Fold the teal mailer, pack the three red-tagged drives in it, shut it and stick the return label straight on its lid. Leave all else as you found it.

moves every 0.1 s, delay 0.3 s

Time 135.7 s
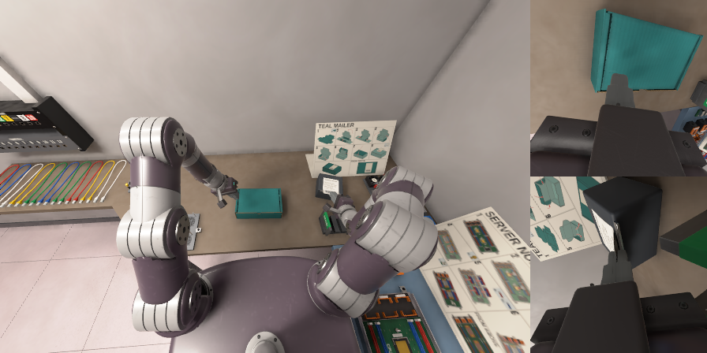C552 R579679362496543590489589457000e577586304 L467669353534593516594466499000e447555311 E495552

R499482498
R499479498499500501500
R499475499499500501500
R499470499498498500500
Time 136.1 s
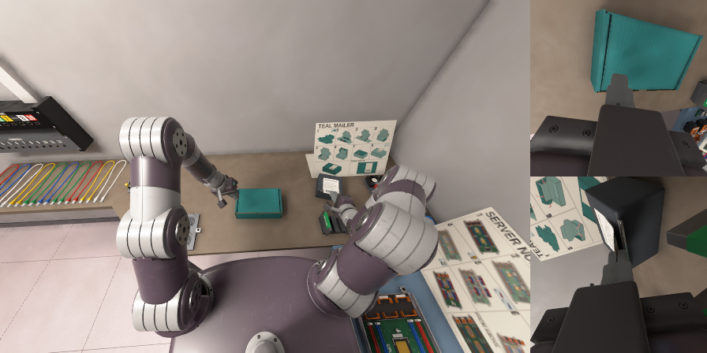C552 R578676361496544589489589455000e576583303 L466669353534593516594466499000e447555310 E495552

R491466495497497500500
R477466488497496501500
R463474481497495501500
R454487476496495500500
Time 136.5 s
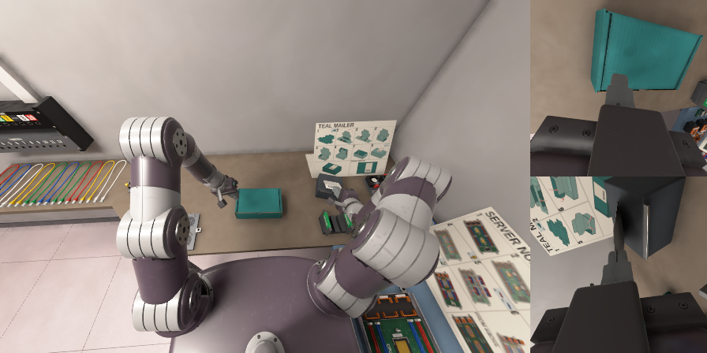C552 R578665361494547588489588453000e574573300 L466669353534593516594466499000e447555311 E495552

R449497475496495500500
R447501475496495501500e476493503 Le500500499
R446502479497494501500e475494511
R445503484497494501500e468496512 Le500499500
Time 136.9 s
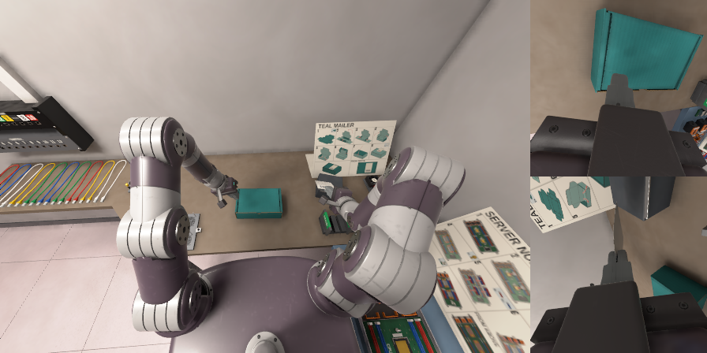C552 R563657353489552585491585447000e564560294 L467669353534593516594466499000e447555311 E495552

R444503490496495501500
R443502496496495501500
R443502502497495500500
R444503507497495500500
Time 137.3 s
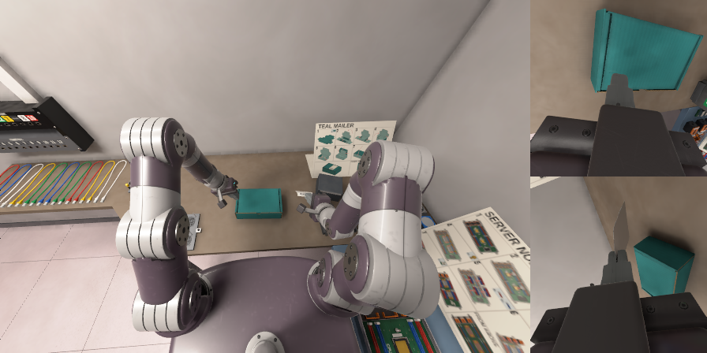C552 R540658346483556581494582443000e551557296 L466670353534593516594466499000e447555311 E495552

R447502511496495501500
R450502513496495501500
R457502512498496501500
R467501509
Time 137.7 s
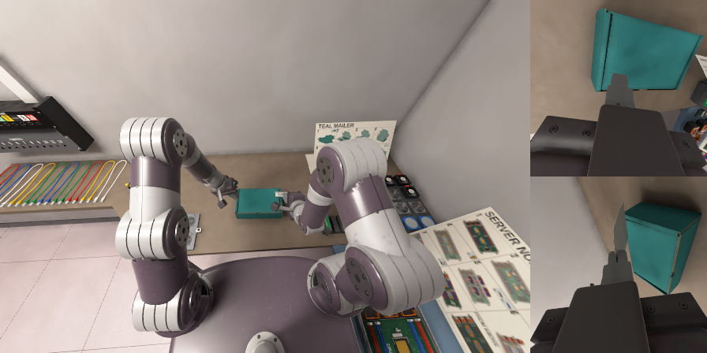C552 R517659348478560577497579438000e533557297 L467670353534593516594466499000e447555311 E495552

R476500507
R482500505
R488500503
R494500501
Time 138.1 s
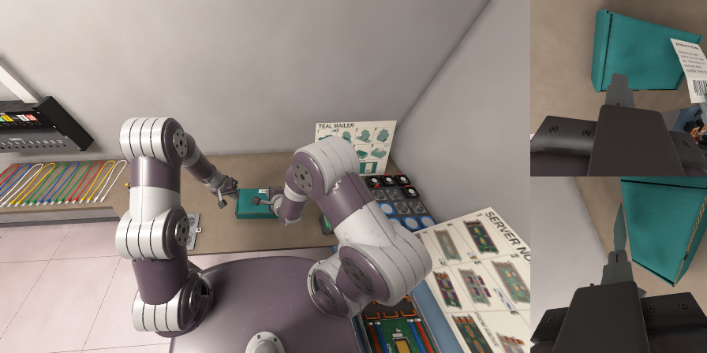C552 R499660354474562574499577436000e522557297 L467670353534593516594466499000e447555311 E495552

hold
hold
hold
hold
